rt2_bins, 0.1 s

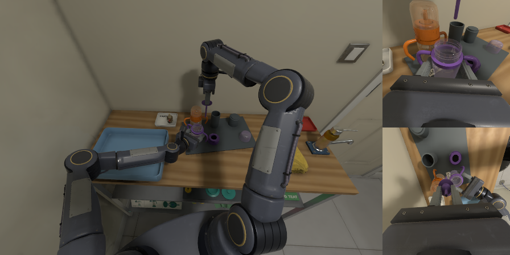R 567 -277 254, 0 0 -100, -92 39 0, 23. L 540 -222 65, 57 -75 -33, -80 -60 0, 67. Base. Camera 48 -26 706, 63 -21 -75, -31 -95 0

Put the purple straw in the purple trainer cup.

0 123 139 120 128 128 144 207 128 128 128 128 128 128 114 128 128 128
